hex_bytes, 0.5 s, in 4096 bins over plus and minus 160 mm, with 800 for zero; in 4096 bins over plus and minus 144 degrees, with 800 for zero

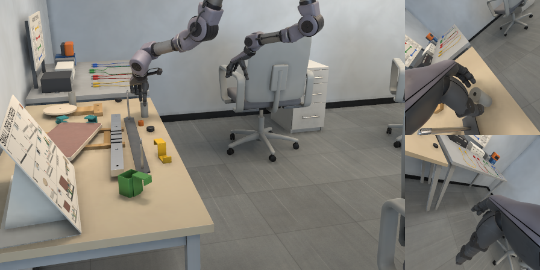R 177 478 2218, 0 100 0, -81 0 59, 96, tips 15 -12 123, 26 105 124, 5 106 125, -16 106 122, -40 102 103. L -268 512 1879, 0 100 0, 24 0 -97, 53, tips 15 -12 125, 24 -80 126, 5 -79 125, -11 -40 66, -27 -38 59. Base. Camera 1336, 0 34 94, 100 1 0

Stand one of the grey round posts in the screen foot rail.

80080080080080080000080080080080080080080080080080080080080080080080080385980080080079A8017DA8007FF819800800817800800800800800800800800800800
